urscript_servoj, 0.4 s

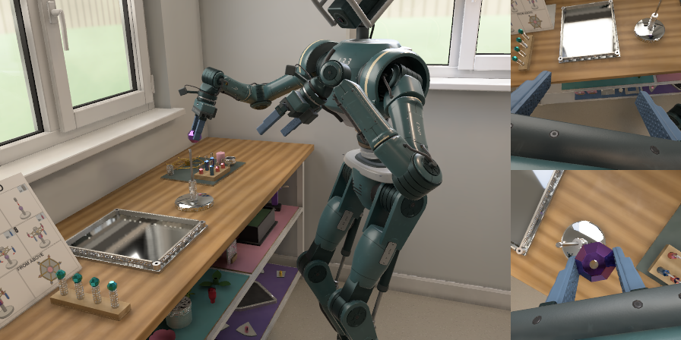R joints 45 51 -34 110 -125 96 36, 506 -292 237, 38 2 -93, 3 -100 -1, 44. L joints 28 52 -3 144 -109 91 -1, 388 194 356, 59 -43 -68, -76 -60 -27, 110. Torso joints 434. Base. Camera 792 1293 660, -29 -90 -33, -95 31 -3
servoj([0.7787, 0.8856, -0.5979, 1.9169, -2.1810, 1.6791, 0.6239]) # right
rq_move(154) # right
servoj([0.4940, 0.9076, -0.0585, 2.5096, -1.8960, 1.5840, -0.0194]) # left
rq_move(0) # left
set_torso([0.434])
set_base([0.000, 0.000, 0.0000])

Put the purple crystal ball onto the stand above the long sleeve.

servoj([0.8052, 0.8088, -0.6205, 1.9491, -2.1580, 1.6906, 0.5023]) # right
rq_move(177) # right
servoj([0.4911, 0.9077, -0.0575, 2.5103, -1.8971, 1.5826, -0.0203]) # left
